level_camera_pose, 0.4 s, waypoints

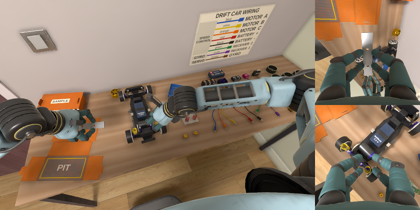R -16 521 318, -44 87 24, 48 0 88, 20, tips 19 -19 131, 19 18 131, -19 19 131, -19 -19 131. L -246 452 250, 15 89 43, -5 -43 90, 17, tips 19 16 131, 19 -17 131, -19 -15 131, -19 17 131. Base. Head -17 53. Camera 655, 0 80 60, 100 0 0
R496630330456587524548500588020t500500500i500500500m500500500r500500500 L439613313515589543495457590017t500500500i500500500m500500500r500500500 B500500500 E500500

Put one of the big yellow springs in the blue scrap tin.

R496634330456587524548500588004t500508500i500491500m500496500r500506500 L438613313515589543495457590002t500493498i500511496m500511495r500488496
